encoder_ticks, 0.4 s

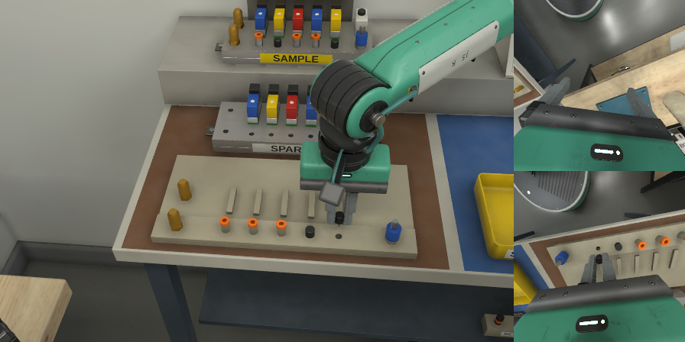R joints 83 45 -96 119 -100 83 -50, 482 -167 41, 0 0 -100, 82 57 0, 12. L joints 70 58 -51 117 -89 114 -124, 497 316 220, 0 0 -100, 0 100 0, 110. Torso joints 674. Base. Camera 226 255 636, 49 -50 -72, -75 -66 -5
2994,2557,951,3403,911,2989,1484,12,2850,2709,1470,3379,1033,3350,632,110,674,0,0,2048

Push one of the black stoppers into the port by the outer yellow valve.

3004,2616,966,3319,942,2988,1338,0,2850,2709,1470,3379,1033,3350,631,110,673,0,0,2048
